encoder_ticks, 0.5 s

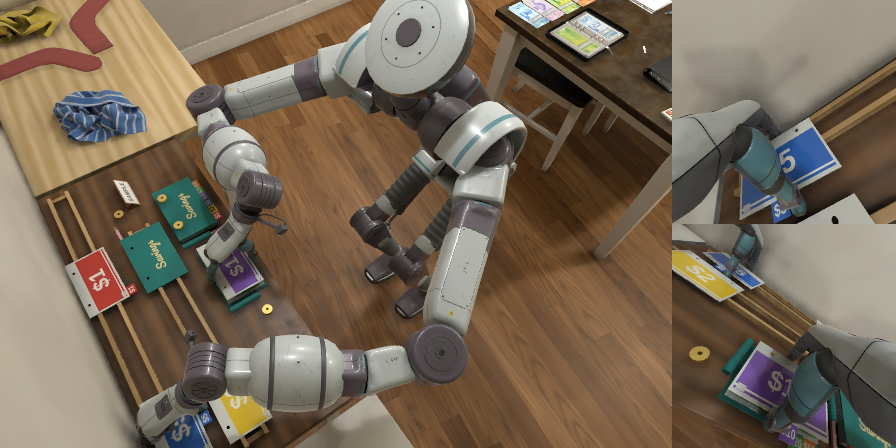R joints 103 36 -67 124 39 -102 75, 687 -36 36, 2 -2 -100, 100 -5 2, 68, tips 21 -2 153, 22 117 155, 9 56 79. L joints 113 37 -71 75 57 -65 33, 987 215 23, 1 0 -100, -100 10 -1, 78, tips 21 10 153, 22 -123 155, 9 -54 92. Torso joints 274. Camera 874 633 1218, -34 -43 -83, -80 60 1
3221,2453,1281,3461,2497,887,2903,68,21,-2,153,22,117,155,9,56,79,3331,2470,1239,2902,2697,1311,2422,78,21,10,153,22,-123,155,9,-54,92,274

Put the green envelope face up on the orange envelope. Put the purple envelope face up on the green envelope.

3212,2455,1276,3459,2487,894,2903,67,22,-3,153,21,118,155,9,56,79,3331,2469,1239,2902,2697,1312,2422,67,21,0,153,22,-115,155,9,-54,93,274
